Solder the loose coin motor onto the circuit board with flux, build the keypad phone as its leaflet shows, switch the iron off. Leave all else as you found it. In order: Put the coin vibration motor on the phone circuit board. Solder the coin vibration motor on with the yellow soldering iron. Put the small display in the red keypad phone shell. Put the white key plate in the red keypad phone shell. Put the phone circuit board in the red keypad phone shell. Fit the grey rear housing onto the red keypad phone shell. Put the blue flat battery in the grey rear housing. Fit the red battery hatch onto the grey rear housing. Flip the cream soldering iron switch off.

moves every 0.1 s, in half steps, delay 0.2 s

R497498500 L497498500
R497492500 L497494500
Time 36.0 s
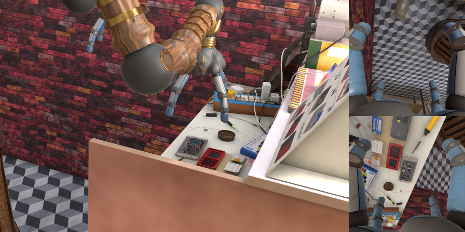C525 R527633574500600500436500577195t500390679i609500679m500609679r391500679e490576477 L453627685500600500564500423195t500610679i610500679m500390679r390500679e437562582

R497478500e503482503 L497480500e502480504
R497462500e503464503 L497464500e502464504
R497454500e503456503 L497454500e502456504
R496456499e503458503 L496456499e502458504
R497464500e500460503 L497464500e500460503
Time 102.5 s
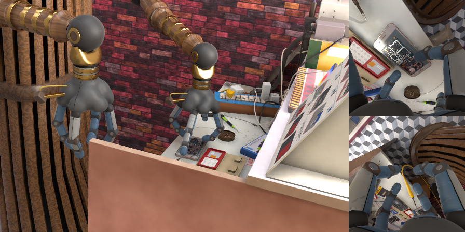C525 R454639507500600500522500598050t500465679i535500678m500534679r466500679e368558563 L529674596499600497404500529050t500535665i646500657m500465664r354500657e475574681

L503516501
L504530500500502500500
L502528499
L500518500
L500508500
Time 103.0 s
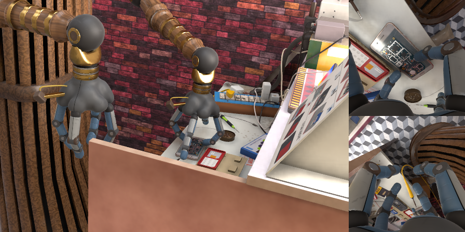C525 R454639507500600500522500598050t500465679i535500678m500534679r466500679e368558563 L530679596498600497404499530050t500535665i646500657m500465664r354500657e476574680

hold
hold
Lt500499499m500502499
Lt500496499m500505499
hold
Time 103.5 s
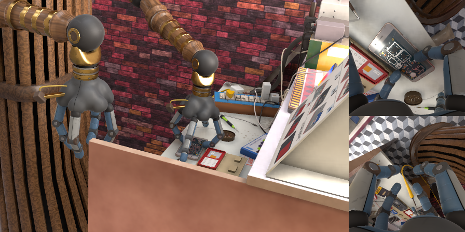C525 R454639507500600500522500598050t500465679i535500678m500534679r466500679e368558563 L530680596499600497404499530049t500534664i646500657m500466664r354500657e476575679

Lm500504499
Lt500499499i499500501m501506496r501500501
Lt500493495i495500504m501515490r506500505
Lt500487492i492500506m500523484r507500506
Lt500485490i492500506m500525483r508500506
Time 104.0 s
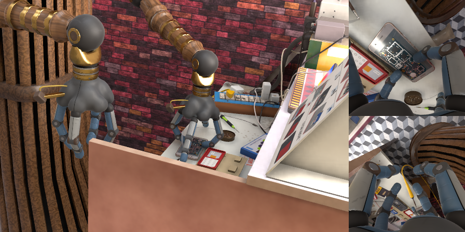C525 R454639507500600500522500598050t500465679i535500678m500534679r466500679e368558563 L530680596499600497404500530045t500533664i645500658m500468663r354500658e476575679

Lt500484490i492500506r508500506
Li492500506r508500506
Li492500505r508500505
L500492500i492500505r508500505
L499484498i492500505r508500505
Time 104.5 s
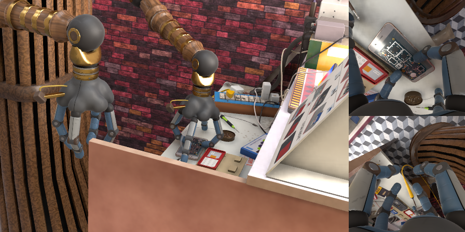C525 R454639507500600500522500598050t500465679i535500678m500534679r466500679e368558563 L530680596499600497404500530045t500533663i633500667m500468663r366500667e476575679

L499468498t500484489i493500504r508500505e503496514
L503456492i493500504r509500505
L518460471500504500500i493500504
L534472445500506500500
L543486426500506500500i494500503r504500502
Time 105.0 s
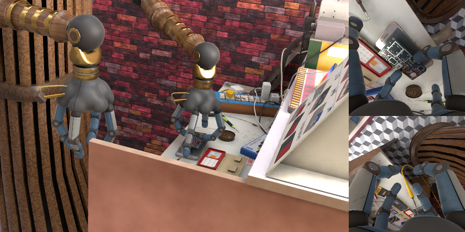C525 R454639507500600500522500598050t500465679i535500678m500534679r466500679e368558563 L531673595499600497405500530045t500533664i622500673m500469663r379500675e476574681

L544496424500508500500
L537508437502508499500
L527514454
L512510478
L502502495499500498500
